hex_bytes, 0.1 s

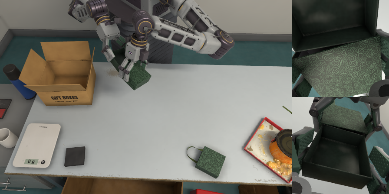R -122 658 689, 44 52 -73, -70 -32 -64, 88. L -65 694 612, -21 95 -21, 62 30 73, 97. Camera 968, -1 82 57, 100 1 0

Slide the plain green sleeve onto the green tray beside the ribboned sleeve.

80B81B81A8587FB7DC4048008008008008008002EC
